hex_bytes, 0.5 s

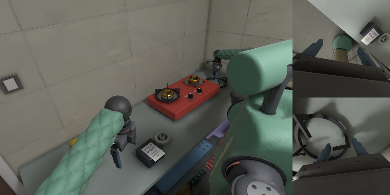R 606 803 1562, 0 100 0, 9 0 100, 68. L -116 544 463, 0 100 0, 40 0 91, 110. Base. Camera 863, -4 54 84, 100 7 0

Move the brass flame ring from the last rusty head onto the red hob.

9616ED4EC8008008000AD7FE8027FF800800800000800800800
